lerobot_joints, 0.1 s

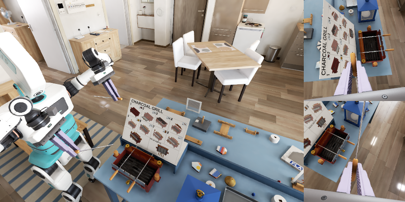R joints 121 44 -77 106 -82 101 56, 469 -176 426, 46 7 -89, 14 -99 0, 13. L joints 125 41 -78 99 -79 103 54, 470 173 460, 45 -6 -89, -14 -99 0, 13. Torso joints 391. Base. Camera 924 -425 984, -29 74 -61, 94 35 -3
{"right_j1.pos": 120.5, "right_j2.pos": 43.8, "right_j3.pos": -77.0, "right_j4.pos": 105.6, "right_j5.pos": -81.7, "right_j6.pos": 100.7, "right_j7.pos": 55.9, "right_grip.pos": 10, "left_j1.pos": 124.9, "left_j2.pos": 40.6, "left_j3.pos": -77.9, "left_j4.pos": 98.8, "left_j5.pos": -78.9, "left_j6.pos": 103.3, "left_j7.pos": 53.6, "left_grip.pos": 10, "t1.pos": 391.3, "forward.pos": 0.0, "left.pos": 0.0, "turn_left.pos": 0.0}

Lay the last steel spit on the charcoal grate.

{"right_j1.pos": 120.6, "right_j2.pos": 43.7, "right_j3.pos": -77.0, "right_j4.pos": 105.6, "right_j5.pos": -81.7, "right_j6.pos": 100.8, "right_j7.pos": 56.0, "right_grip.pos": 0, "left_j1.pos": 124.9, "left_j2.pos": 40.7, "left_j3.pos": -77.8, "left_j4.pos": 98.9, "left_j5.pos": -78.9, "left_j6.pos": 103.2, "left_j7.pos": 53.5, "left_grip.pos": 0, "t1.pos": 391.3, "forward.pos": -0.9, "left.pos": 0.0, "turn_left.pos": -2.0}
